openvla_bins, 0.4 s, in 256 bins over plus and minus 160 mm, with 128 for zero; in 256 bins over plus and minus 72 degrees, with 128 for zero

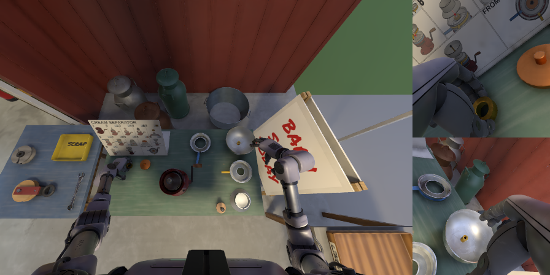R 280 83 721, 0 36 93, -50 -81 31, 96, tips 15 -12 123, 26 105 124, 5 106 125, -16 106 122, -40 102 103. L -542 198 966, -1 36 93, 0 93 -36, 32, tips 15 -23 124, 23 -70 125, 5 -71 125, -11 -40 59, -27 -38 54. Base. Head 0 69. Camera 987, 0 -36 -93

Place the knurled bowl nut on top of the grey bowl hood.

128 128 128 128 128 128 255 128 128 128 128 128 128 128 128 128 128 128 128 128 128 128 136 121 105 128 126 124 47 128 128 128 128 128 128 128 128 128 128 127 126 128 127 125 128 128 128 128 128
